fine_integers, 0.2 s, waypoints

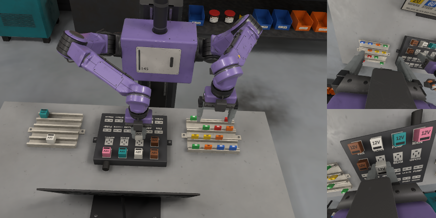R 510 -55 93, 0 0 -100, 2 -100 0, 28. L 548 204 257, 0 0 -100, 0 -100 0, 94. Base. Camera 1230 15 1030, -68 2 -74, -3 100 5
51016,-5517,9325,31373,300,-73,2784,54787,20416,25715,31412,6,6,9400,0,0,0

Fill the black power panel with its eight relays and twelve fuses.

51251,-5385,8113,31403,293,-17,23,54740,20366,25693,31416,5,6,9400,5,5,7
